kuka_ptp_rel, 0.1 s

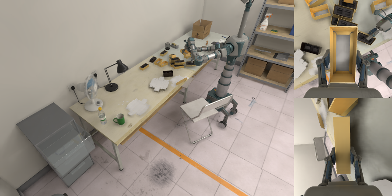R joints 51 4 -54 48 -82 75 -13, 505 105 799, -31 79 -53, 41 -39 -82, 36. L joints 67 67 -49 114 -99 87 16, 501 323 1049, 37 -18 -91, -43 -90 0, 65. Torso joints 365. Base. Camera -630 2175 2148, 53 -52 -66, -72 -69 -3

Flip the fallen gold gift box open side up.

R: PTP_REL {A1 0.10, A2 -0.08, A3 0.01, A4 -0.28, A5 0.08, A6 0.19, A7 -0.01}
R: GRIP(51.9)
L: GRIP(64.0)
